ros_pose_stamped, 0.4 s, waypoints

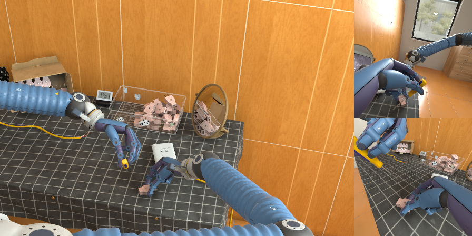R 676 -294 628, -31 56 -77, 88 47 -1, 15, tips 17 19 145, 15 61 142, 7 37 67, -9 32 59. L 634 -226 767, -72 -46 -52, -44 88 -18, 13, tips 16 -27 145, 24 -55 142, 7 -55 142, -9 -29 61. Camera -521 -616 1936, 76 15 -64, 22 -97 3
right_pose: {position: {x: 0.6762, y: -0.2939, z: 0.6279}, orientation: {x: -0.483, y: -0.806, z: -0.173, w: 0.295}}
right_gripper: {position: 0.0150}
right_thumb: {thumb_x: 0.0171, thumb_y: 0.0194, thumb_z: 0.1445}
right_index: {index_x: 0.0155, index_y: 0.0614, index_z: 0.1423}
right_middle: {middle_x: 0.0068, middle_y: 0.0374, middle_z: 0.0670}
right_ring: {ring_x: -0.0089, ring_y: 0.0325, ring_z: 0.0590}
left_pose: {position: {x: 0.6335, y: -0.2263, z: 0.7670}, orientation: {x: 0.157, y: -0.858, z: 0.186, w: 0.452}}
left_gripper: {position: 0.0133}
left_thumb: {thumb_x: 0.0155, thumb_y: -0.0267, thumb_z: 0.1447}
left_index: {index_x: 0.0239, index_y: -0.0551, index_z: 0.1424}
left_middle: {middle_x: 0.0070, middle_y: -0.0549, middle_z: 0.1424}
left_ring: {ring_x: -0.0088, ring_y: -0.0290, ring_z: 0.0614}

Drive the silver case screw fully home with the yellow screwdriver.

right_pose: {position: {x: 0.6763, y: -0.2937, z: 0.6272}, orientation: {x: -0.483, y: -0.806, z: -0.173, w: 0.296}}
right_gripper: {position: 0.0000}
right_thumb: {thumb_x: 0.0152, thumb_y: 0.0287, thumb_z: 0.1448}
right_index: {index_x: 0.0161, index_y: 0.0518, index_z: 0.1390}
right_middle: {middle_x: 0.0071, middle_y: 0.0369, middle_z: 0.0661}
right_ring: {ring_x: -0.0089, ring_y: 0.0328, ring_z: 0.0589}
left_pose: {position: {x: 0.6462, y: -0.2503, z: 0.7766}, orientation: {x: 0.217, y: -0.767, z: 0.234, w: 0.557}}
left_gripper: {position: 0.0001}
left_thumb: {thumb_x: 0.0183, thumb_y: -0.0565, thumb_z: 0.1414}
left_index: {index_x: 0.0213, index_y: -0.0401, index_z: 0.1363}
left_middle: {middle_x: 0.0052, middle_y: -0.0410, middle_z: 0.1351}
left_ring: {ring_x: -0.0088, ring_y: -0.0294, ring_z: 0.0611}
